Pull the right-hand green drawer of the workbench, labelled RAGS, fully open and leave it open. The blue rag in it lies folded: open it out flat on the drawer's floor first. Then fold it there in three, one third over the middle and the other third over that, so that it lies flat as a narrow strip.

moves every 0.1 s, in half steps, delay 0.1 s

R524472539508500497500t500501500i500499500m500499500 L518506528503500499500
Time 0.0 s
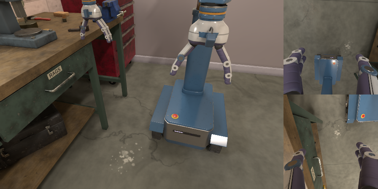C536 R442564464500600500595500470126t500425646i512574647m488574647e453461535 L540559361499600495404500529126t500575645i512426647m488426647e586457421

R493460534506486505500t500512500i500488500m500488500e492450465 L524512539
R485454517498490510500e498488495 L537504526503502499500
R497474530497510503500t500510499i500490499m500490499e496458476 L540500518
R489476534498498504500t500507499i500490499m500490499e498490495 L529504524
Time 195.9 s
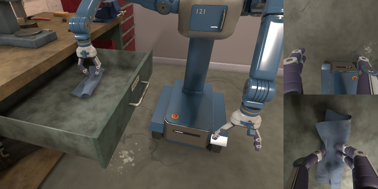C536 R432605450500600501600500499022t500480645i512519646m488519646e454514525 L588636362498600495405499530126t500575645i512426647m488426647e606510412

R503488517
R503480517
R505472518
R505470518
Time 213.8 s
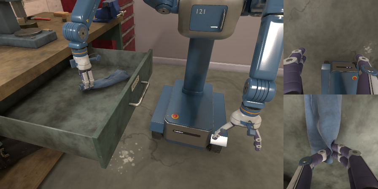C536 R434603419497600498561500421000t500492644i512507646m488507646e469497481 L588636362498600495405499530126t500575645i512426647m488426647e606510412

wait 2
R501496507
R501498507
R503506503503500499500
R506514501
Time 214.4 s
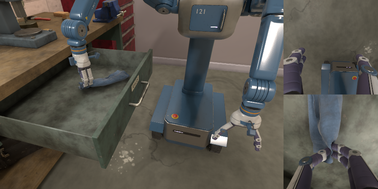C536 R434601420497600498561500421000t500492644i512507646m488507646e469496483 L588636362498600495405499530126t500575645i512426647m488426647e606510412

R508520497503500499500
R508520497503500499500
R507520499503500497500
R507518499
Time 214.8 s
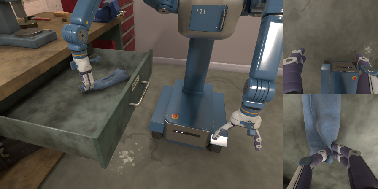C536 R435605418498600500562501421000t500492644i512507646m488507646e470498478 L588636362498600495405499530126t500575645i512426647m488426647e606510412

R504510502
hold
hold
R501498507
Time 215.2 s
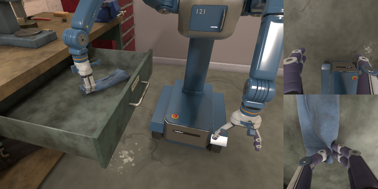C536 R436608417499600501562501421000t500492644i512507646m488507646e471500476 L588636362498600495405499530126t500575645i512426647m488426647e606510412

Rt500506497m500494498
R498498508t500497500i500504500m500503500
R497496512502502501500t500480502i500520502m500520502
R496496514t500469501i500529501m500531500
R496496514504500502500t500472500i500527500m500528500
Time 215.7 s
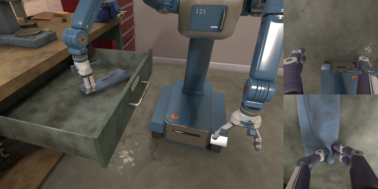C536 R435608418499600502561502421031t500475646i512523647m488523648e470500476 L588636362498600495405499530126t500575645i512426647m488426647e606510412

R496496514503500503500
R497496512
R497496512t500498500
R495496511502500501500m500501500
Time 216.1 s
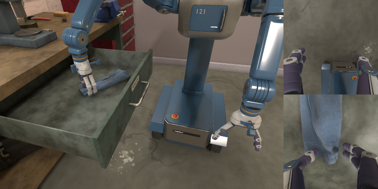C536 R434608419498600503561503421063t500459645i512539646m488540647e470500476 L588636362498600495405499530126t500575645i512426647m488426647e606510412

R494496513504500502500
R497496512
R497496512
R496496514501502503500
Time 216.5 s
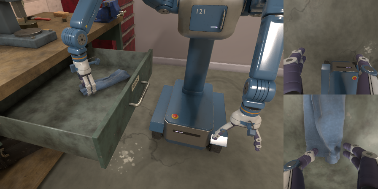C536 R433608420497600504562505421064t500459645i512540646m488540647e470500477 L588636362498600495405499530126t500575645i512426647m488426647e606510412

R496496514
R499496513503500503500
R497496512
R497496512
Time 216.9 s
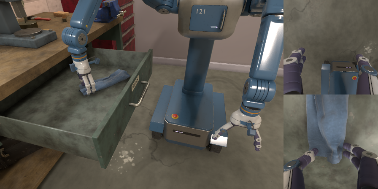C536 R433608421496600505562507421064t500459645i512540646m488540647e470500478 L588636362498600495405499530126t500575645i512426647m488426647e606510412

R496496514502502501500
R496496514504502502500
R496496514
R496496514
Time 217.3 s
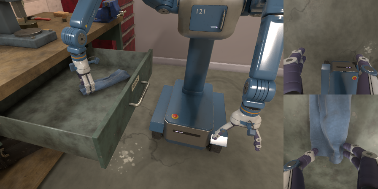C536 R431608422495600507561508421064t500459645i512540646m488540647e469500478 L588636362498600495405499530126t500575645i512426647m488426647e606510412

R496496514501500503500
R497496512
R498496510502500501500
hold
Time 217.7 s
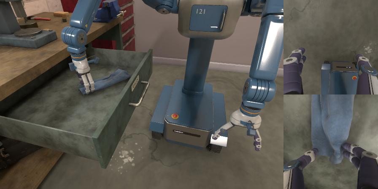C536 R431607424494600507561509421064t500459645i512540646m488540647e469500479 L588636362498600495405499530126t500575645i512426647m488426647e606510412

R501496507
hold
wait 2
R502496501495500496500t500505500i500495500m500495500
R503494495488500492500
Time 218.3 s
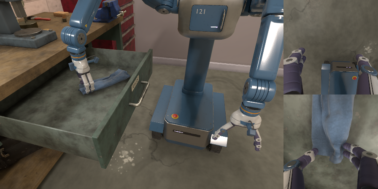C536 R431607424495600508561509422064t500459645i512540646m488540647e469500479 L588636362498600495405499530126t500575645i512426647m488426647e606510412

R502494492485502489500t500505500i500495500m500495500
R503494493485502489500t500505500i500495500m500495500
Rt500505500i500495500m500495500
R501496503496500498500t500505500i500495500m500495500
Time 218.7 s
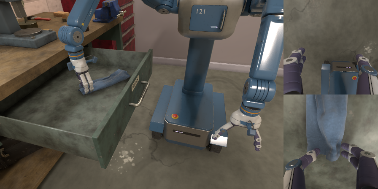C536 R431607420502600498561497421051t500465645i512533646m488534647e467501481 L588636362498600495405499530126t500575645i512426647m488426647e606510412

Rt500505500i500495500m500495500
R501496507t500505500i500495500m500495500
Rt500505500i500495500m500494500
Rt500505500i500495500m500494500
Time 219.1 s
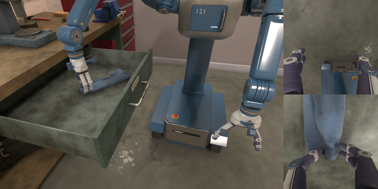C536 R431607420503600497562496421039t500471645i512527646m488528647e467501481 L588636362498600495405499530126t500575645i512426647m488426647e606510412

Rt500505500i500495500m500494500
Rt500505500i500495500m500494500
Rt500505500i500495500m500494500
Rt500505500i500495500m500494500
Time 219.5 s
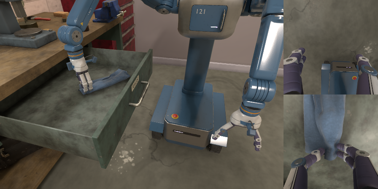C536 R431607420503600497562496421026t500478645i512522646m488521647e467501481 L588636362498600495405499530126t500575645i512426647m488426647e606510412

Rt500505500i500495500m500494500
Rt500505500i500495500m500494500
Rt500505500i500495500m500494500
Rt500505500i500495500m500494500
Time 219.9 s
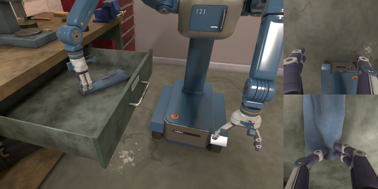C536 R431607420503600497562496421015t500483645i512517647m488515647e467501481 L588636362498600495405499530126t500575645i512426647m488426647e606510412

Rt500505500i500495500m500494500
Rt500505500i500495500m500494500
Rt500505500i500495500m500494499
Rt500505500i500495500m500494499
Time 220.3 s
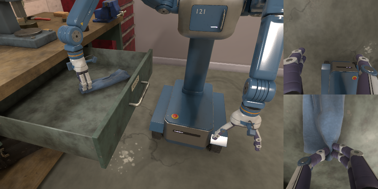C536 R431607420503600497562496421003t500489645i512511647m488508647e467501481 L588636362498600495405499530126t500575645i512426647m488426647e606510412

Rt500505500i500495500m500494500
Rt500505500i500494500m500495500
Rt500507499i500494499
Rt500503498i500495499m500496498
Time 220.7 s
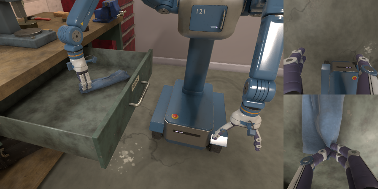C536 R431607420503600497562496421000t500492647i512506648m488505648e467501481 L588636362498600495405499530126t500575645i512426647m488426647e606510412

Rt500508497i500495498m500492497
Rt500512494i500492496m500489495
R500494509t500514493i500491495m500488494
R499486511
R496476514t500514494
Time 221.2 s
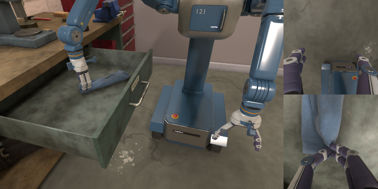C536 R431606420503600497562496421000t500492647i512505647m488504648e467500482 L588636362498600495405499530126t500575645i512426647m488426647e606510412

R491476520
R488484525
R485492528m500488495
R484496530i500490496
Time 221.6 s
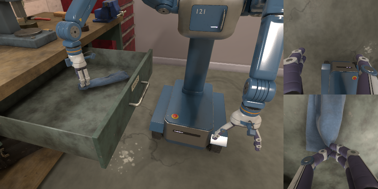C536 R429603423503600497562496421000t500493647i512506647m488504648e465499486 L588636362498600495405499530126t500575645i512426647m488426647e606510412

hold
R498496514
hold
hold
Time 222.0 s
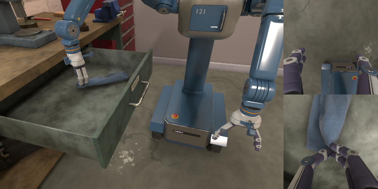C536 R427603425502600497562496421000t500493647i512505647m488504648e464500488 L588636362498600495405499530126t500575645i512426647m488426647e606510412

hold
hold
hold
R502496505
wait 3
R511500496
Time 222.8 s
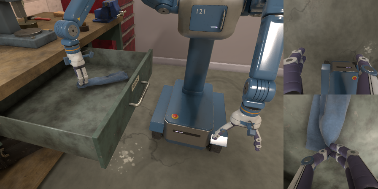C536 R427603425502600497562496421000t500493647i512505647m488504648e465500487 L588636362498600495405499530126t500575645i512426647m488426647e606510412

R521504483
R525508479
R523510480
R519512482
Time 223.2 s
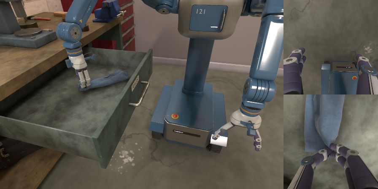C536 R431605420502600497562496421000t500493647i512505647m488504648e467500482 L588636362498600495405499530126t500575645i512426647m488426647e606510412

R517512488
R511506496
hold
hold
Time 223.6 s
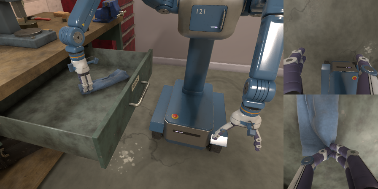C536 R433607417502600497562496421000t500493647i512505647m488504648e469501478 L588636362498600495405499530126t500575645i512426647m488426647e606510412

hold
Rt500510495i500494497m500492496
Rt500496498i500506499m500506498
Rt500481499i500520500m500521499
Rt500476499i500525500m500526499
